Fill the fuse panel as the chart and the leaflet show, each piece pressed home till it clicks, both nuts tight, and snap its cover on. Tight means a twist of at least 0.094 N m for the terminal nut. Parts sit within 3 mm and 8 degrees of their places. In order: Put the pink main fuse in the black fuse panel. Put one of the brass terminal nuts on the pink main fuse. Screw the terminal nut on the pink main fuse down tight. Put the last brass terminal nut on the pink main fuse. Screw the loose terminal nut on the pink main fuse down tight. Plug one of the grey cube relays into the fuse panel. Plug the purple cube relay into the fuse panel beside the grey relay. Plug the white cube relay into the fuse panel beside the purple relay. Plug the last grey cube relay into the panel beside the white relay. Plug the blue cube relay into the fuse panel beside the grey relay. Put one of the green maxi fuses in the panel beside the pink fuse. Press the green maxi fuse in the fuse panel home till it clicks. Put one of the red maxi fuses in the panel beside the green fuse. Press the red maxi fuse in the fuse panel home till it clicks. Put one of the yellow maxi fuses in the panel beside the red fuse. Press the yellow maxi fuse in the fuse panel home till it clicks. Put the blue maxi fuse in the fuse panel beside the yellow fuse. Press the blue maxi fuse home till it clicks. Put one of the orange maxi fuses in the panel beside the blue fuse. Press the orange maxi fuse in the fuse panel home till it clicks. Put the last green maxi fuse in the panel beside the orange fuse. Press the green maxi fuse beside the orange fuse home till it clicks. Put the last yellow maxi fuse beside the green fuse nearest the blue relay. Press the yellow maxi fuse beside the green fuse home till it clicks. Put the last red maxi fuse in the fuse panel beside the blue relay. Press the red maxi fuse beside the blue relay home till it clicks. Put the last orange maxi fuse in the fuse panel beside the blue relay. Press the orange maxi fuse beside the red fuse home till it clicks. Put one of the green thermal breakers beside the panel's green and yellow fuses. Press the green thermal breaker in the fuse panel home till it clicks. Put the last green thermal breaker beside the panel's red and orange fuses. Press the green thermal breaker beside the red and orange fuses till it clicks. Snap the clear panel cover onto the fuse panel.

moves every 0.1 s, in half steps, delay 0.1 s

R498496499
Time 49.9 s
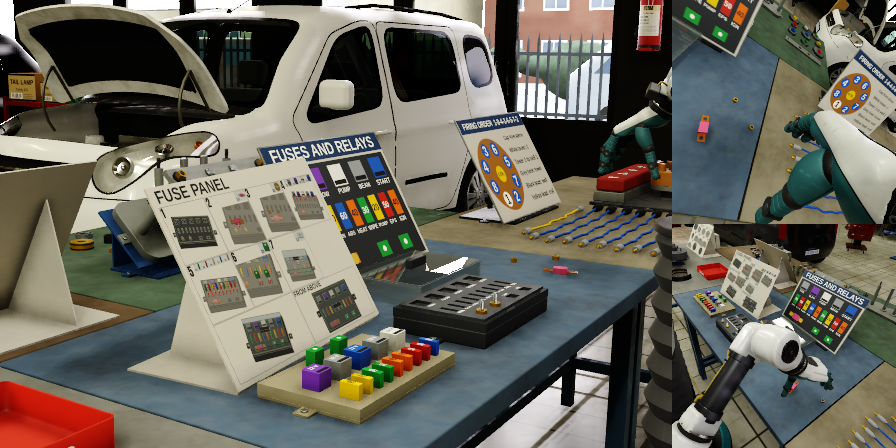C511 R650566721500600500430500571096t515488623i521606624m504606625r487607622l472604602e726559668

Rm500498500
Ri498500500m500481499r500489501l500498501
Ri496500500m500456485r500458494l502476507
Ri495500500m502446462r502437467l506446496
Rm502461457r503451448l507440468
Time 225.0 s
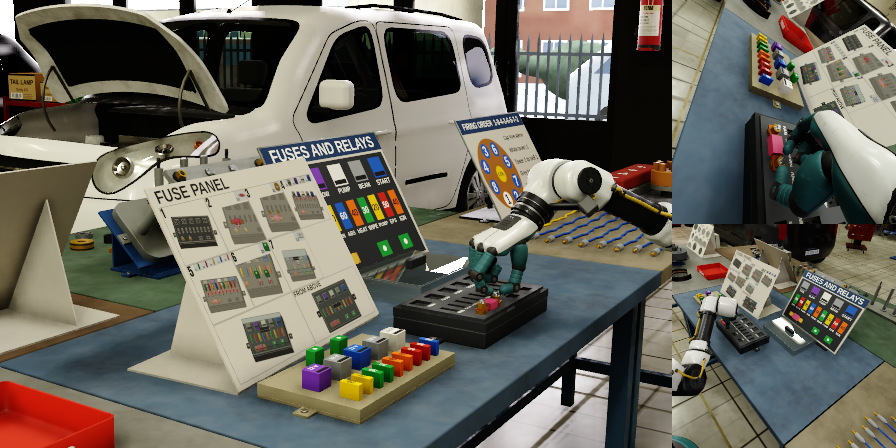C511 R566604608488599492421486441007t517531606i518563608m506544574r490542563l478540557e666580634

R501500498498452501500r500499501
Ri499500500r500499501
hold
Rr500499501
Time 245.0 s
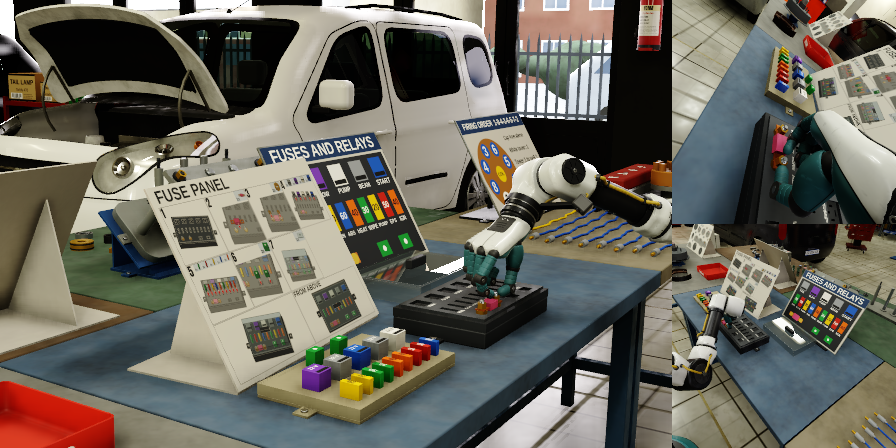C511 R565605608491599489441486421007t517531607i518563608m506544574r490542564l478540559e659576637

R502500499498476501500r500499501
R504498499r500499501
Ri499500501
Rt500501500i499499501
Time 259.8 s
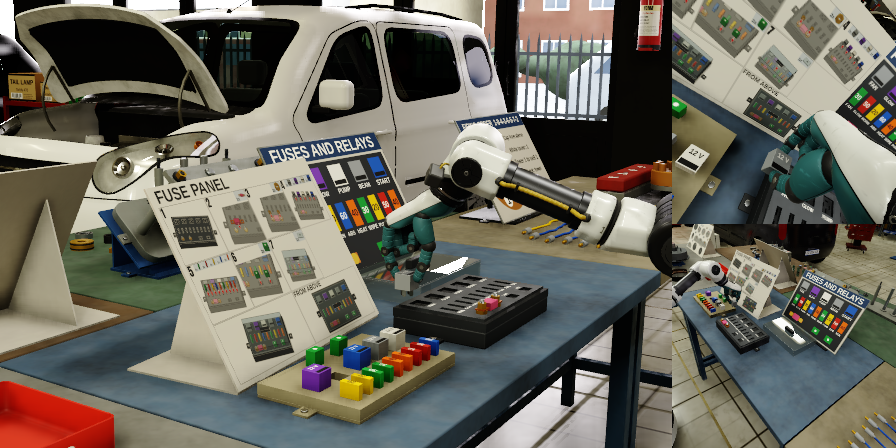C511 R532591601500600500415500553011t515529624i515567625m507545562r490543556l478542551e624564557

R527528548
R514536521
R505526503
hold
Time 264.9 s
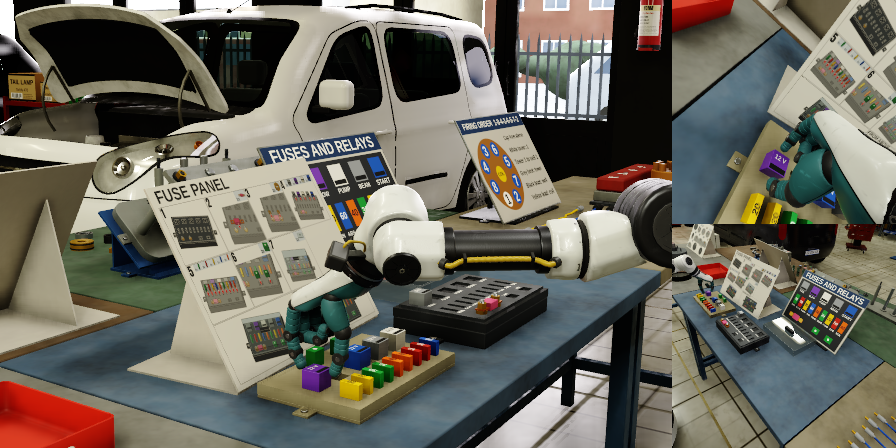C511 R497606531500600500415500553023t515521625i515573625m507543574r490540566l479539560e598552508

hold
R501496498
hold
hold
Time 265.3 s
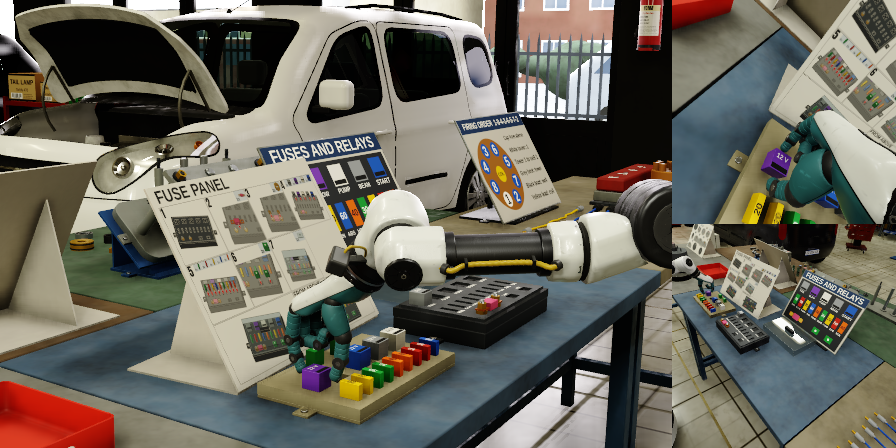C511 R497606531500600500415500553023t515521625i515573625m507543574r490540566l479539560e598552508

hold
R502500499t500506500i500496500
R502506499
Rt500506500i500496500
Rt500505500i500496500
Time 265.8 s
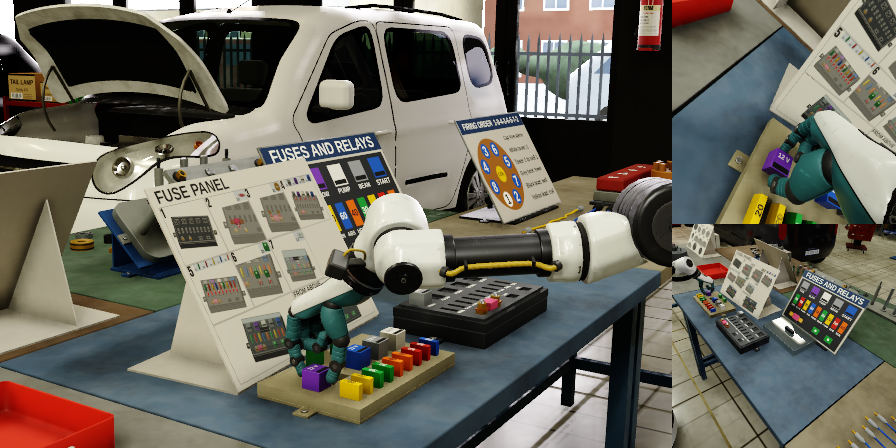C511 R497608531500600500415500553016t515526625i515570625m507543574r490540566l479539560e598552508

Rt500505500i500496500
R503496497t500501500i499500500
Rt501508497i501493498m500500499r500500499l500500499
R503494497t501516495i502485496m500500497r500500497l500500497
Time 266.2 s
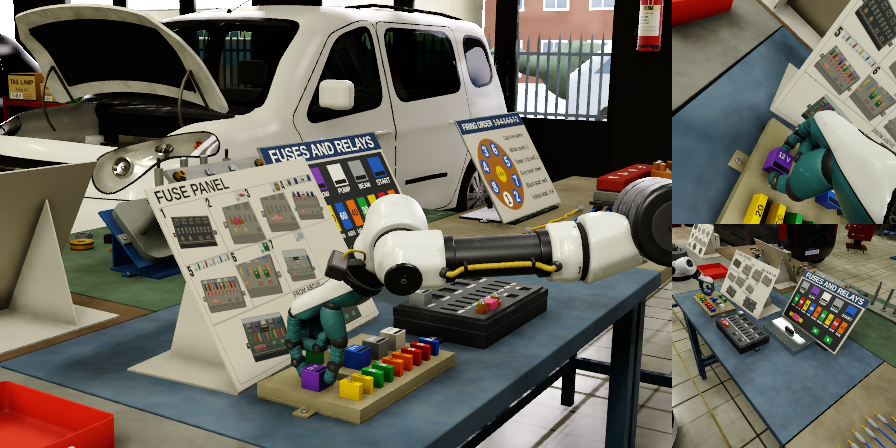C511 R497608531500600500415500553013t515528625i515569625m507543574r490540566l479539560e598552508

R503474497t502521493i503479494l501500497
R504452499m500500497r500500497
R506428505m500500497r500500497l501501497
R511420516m500500497
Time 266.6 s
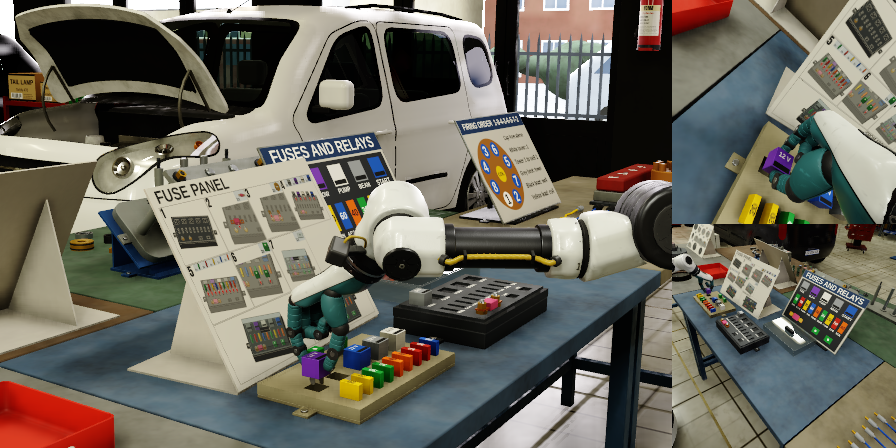C511 R498600531500600500415500553010t515530624i515567625m507543570r490540562l479539556e598553508

R526432545m500500497r500500497l500500498
R540458574i503480493m500500497r500500497l500500498
R549482590
R550490594m500500497r500501498l500501498
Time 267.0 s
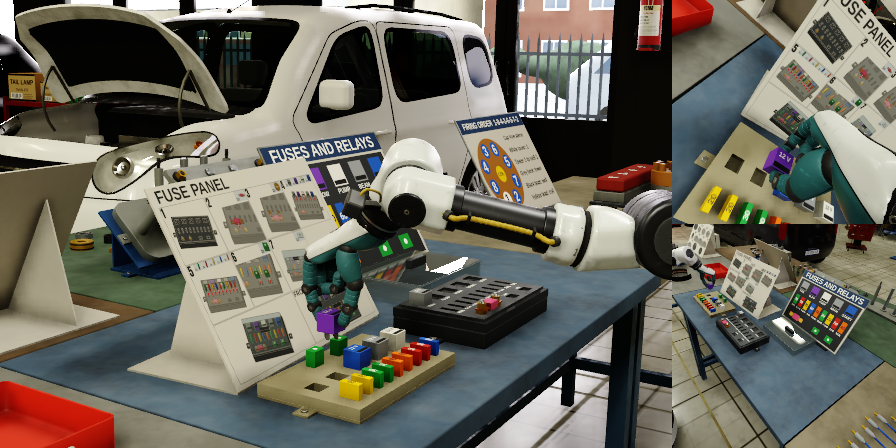C511 R504590544500600500416500554010t515530624i515567625m507543567r490540558l479540553e602559515

R552496593
R553494595
R552496593t502521493m500501498r499501499l500501499
R551496596
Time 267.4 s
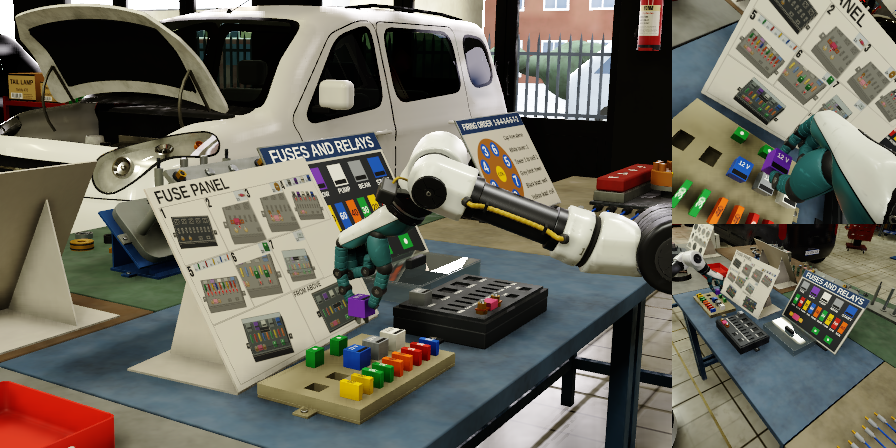C511 R513590561500600500415500553010t515529624i515566625m507544564r491541557l479541552e607564524

R551496596
R550496594r500502499
R550494594
R550496594
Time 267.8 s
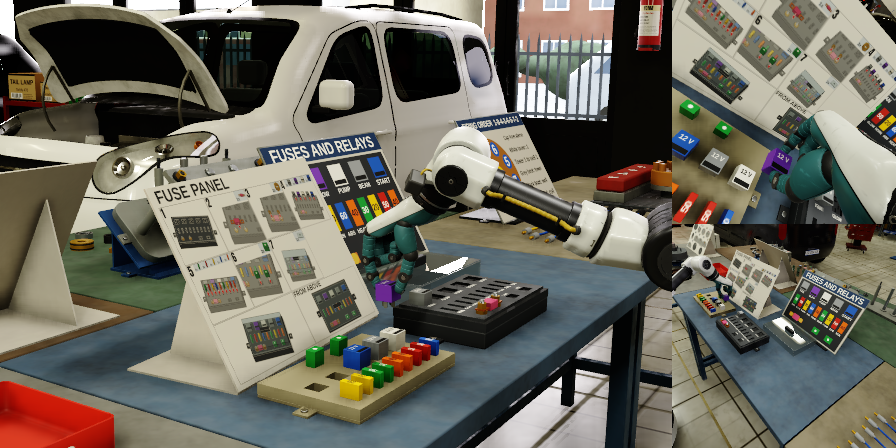C511 R524591584500600500415500553011t515530624i515567625m507544563r490543556l478542551e616566543

R553494595
R552496593
R552496593
R550498594
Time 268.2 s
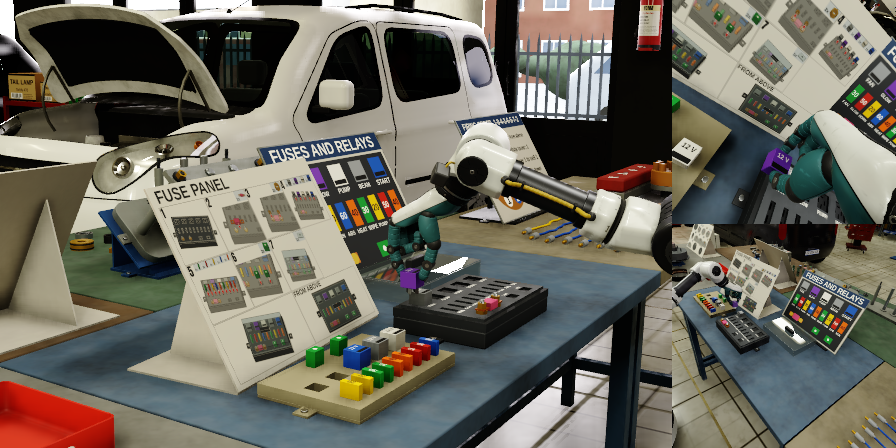C511 R533590601500600500415500553011t515530624i515567625m507544563r490543556l478542551e623565554

R549506588
R541514576
R529528548
R515536523
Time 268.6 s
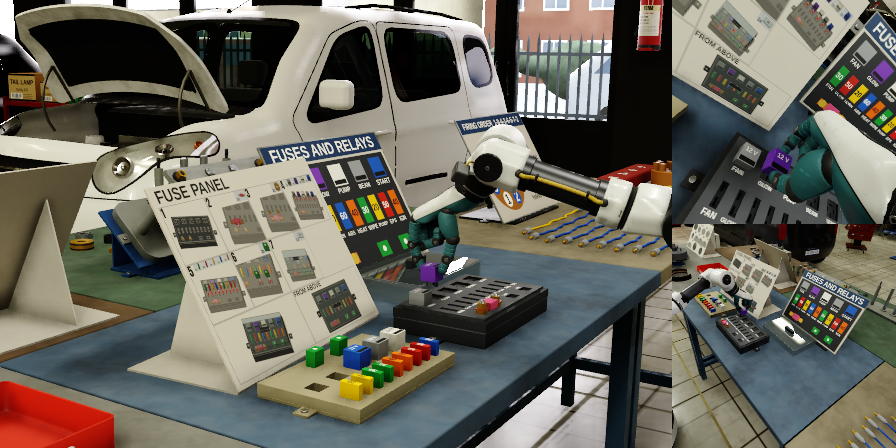C511 R542594619500600500415500553011t515530624i515567625m507544563r490543556l478542551e631560567

R506526505
R502508499
hold
R503496497
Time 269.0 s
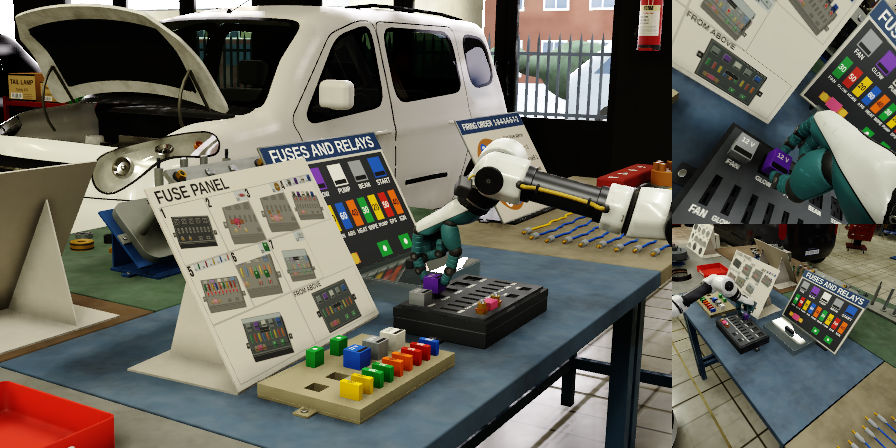C511 R543598620500600500415500553011t515530624i515567625m507544563r490543556l478542551e632561566

hold
R503494497501500502500
R503492497499498504500
R503494497500498506500
R504500499
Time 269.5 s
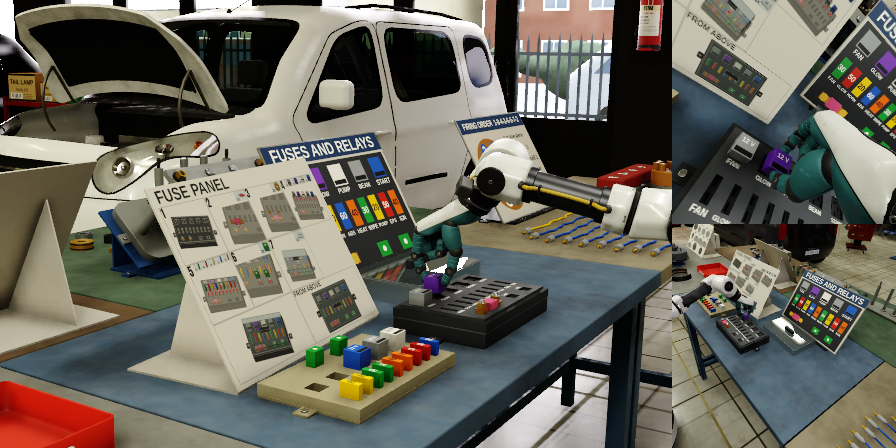C511 R543598620499600500415499553011t515529624i515567625m507544563r490543556l478542551e633561567

R501508498
R501514498
R501518496t501521493
R503522497
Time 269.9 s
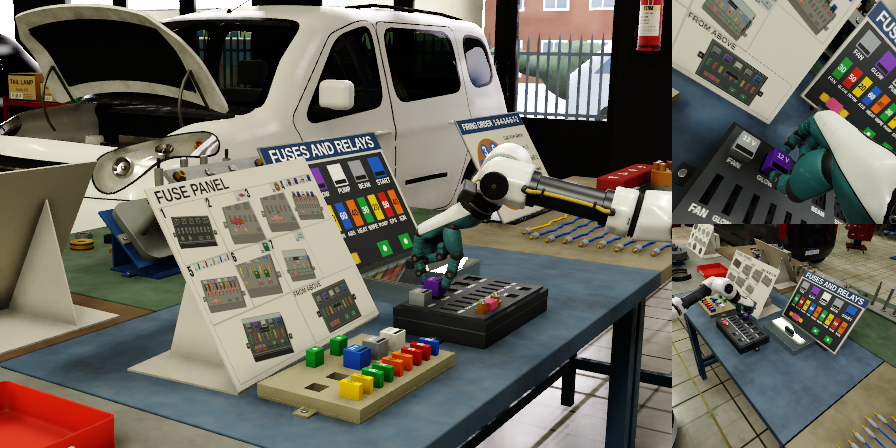C511 R543600620497600500415497553011t515529624i515566625m507544563r490543556l478542551e634562567

R503528497
R504532499
R501534498
R501530498
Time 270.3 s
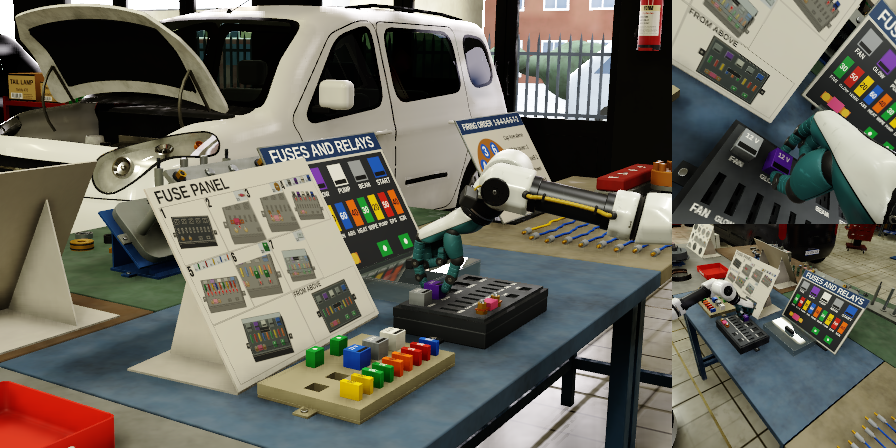C511 R543602620496600500415496553011t514529624i515566624m507544563r490543556l478542551e633563566

R502518499
R504500499
R503492497
hold
